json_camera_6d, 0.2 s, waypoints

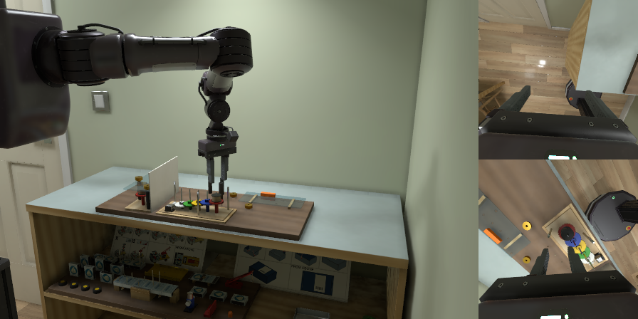R -66 55 1241, -1 96 26, -78 16 -60, 37. L -799 -170 1460, 0 97 25, 95 8 -31, 110. Base. Camera 497, 0 -97 -25
{"right": {"position": [-0.066, 0.055, 1.241], "rotation": [0.622, 0.208, -0.755, -0.783, 0.159, -0.602], "gripper": 0.037}, "left": {"position": [-0.799, -0.170, 1.460], "rotation": [0.316, -0.242, 0.917, 0.949, 0.080, -0.306], "gripper": 0.110}, "base": [0.000, 0.000, 0.000]}

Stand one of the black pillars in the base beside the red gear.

{"right": {"position": [-0.063, 0.043, 1.291], "rotation": [0.566, 0.211, -0.797, -0.824, 0.139, -0.549], "gripper": 0.026}, "left": {"position": [-0.798, -0.170, 1.461], "rotation": [0.317, -0.241, 0.918, 0.949, 0.080, -0.306], "gripper": 0.110}, "base": [0.000, 0.000, 0.000]}
